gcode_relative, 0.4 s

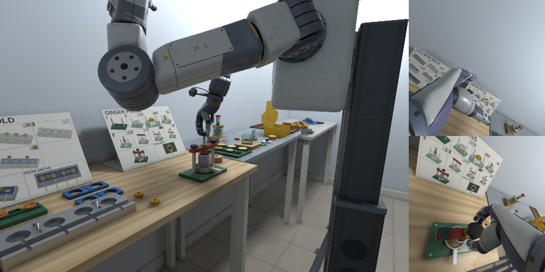R 439 -133 187, -1 0 -100, 77 -63 -1, 51, tips 15 14 124, 24 79 125, 7 80 125, -10 40 66, -22 39 59. L 552 138 605, 24 -91 -34, -95 -29 9, 96, tips 15 12 123, 21 -106 124, 4 -106 125, -13 -107 122, -28 -104 102. Base. Camera 2 779 368, 42 -89 -19, -90 -43 1

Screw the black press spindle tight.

T1 G91 G1 X-0.4 Y1.0 Z-0.3 A0.6 B0.1 C44.9 S50.0
T1 M100 (thumb) -0.2 1.0 0.0
